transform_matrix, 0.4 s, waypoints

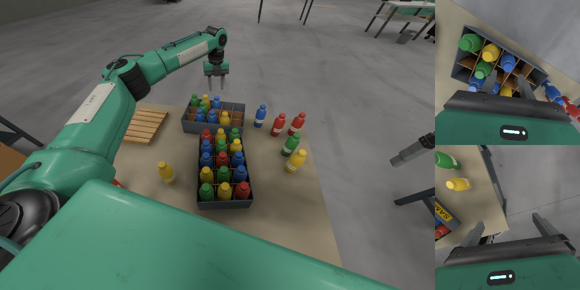R 432 -384 297, 0 0 -100, 0 -100 0, 110. L 771 240 197, 0 0 -100, 47 -88 0, 48. Base. Head 18 51. Camera 127 22 589, 59 19 -78, 31 -95 0
right matrix: 1.000 0.000 -0.002 0.432 0.000 -1.000 0.002 -0.384 -0.002 -0.002 -1.000 0.297; gripper: 0.110
left matrix: 0.883 0.469 -0.001 0.771 0.469 -0.883 -0.004 0.240 -0.003 0.003 -1.000 0.197; gripper: 0.048
base: 0.000 0.000 0.000
head: 0.316 0.898

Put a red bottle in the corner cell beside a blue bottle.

right matrix: 1.000 0.000 -0.001 0.432 0.000 -1.000 0.001 -0.385 -0.001 -0.001 -1.000 0.297
left matrix: 0.883 0.469 0.000 0.771 0.469 -0.883 -0.005 0.239 -0.002 0.004 -1.000 0.197
base: 0.001 0.002 0.041
head: 0.313 0.898
